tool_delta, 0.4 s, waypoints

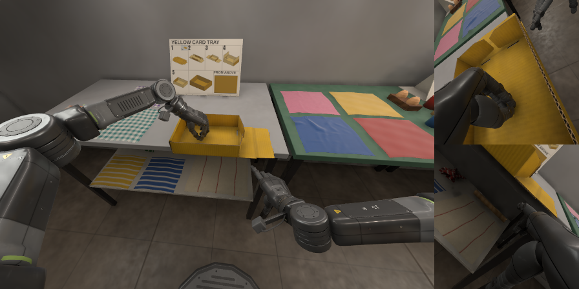R 151 504 242, -5 96 27, -16 -27 95, 96, tips 15 -12 123, 27 143 97, 4 106 125, -12 107 122, -28 104 102. L -79 409 446, 0 100 -1, -100 0 -8, 0, tips 14 -42 124, 21 -51 125, 4 -51 125, -12 -51 121, -28 -53 109. Base. Head 6 36. Camera 1266, -1 71 70, 100 2 0

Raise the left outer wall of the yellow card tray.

R500500500t500500500i500500500m500499500r500500500l500500500 L501500512500499500500t505472486i498517493m500507496r500500500l500500500 B500500500
